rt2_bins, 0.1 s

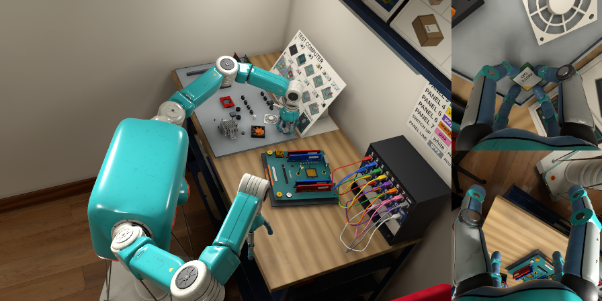R 367 -177 242, 0 0 -100, -24 97 0, 126, tips 0 -73 123, 72 0 123, 0 72 123, -72 0 123. L 519 516 20, 0 0 -100, -35 94 0, 31, tips 0 22 123, 22 0 123, 0 -22 123, -22 0 123. Base. Camera 312 -854 1326, -2 68 -73, 99 9 5

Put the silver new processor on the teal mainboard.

0 128 128 128 128 128 128 0 128 128 128 128 128 128 128 128 128 128 128 128 128 128 128 128 128 128 201 128 126 128 126 128 128 128 131 128 131 128 128 128 128 128
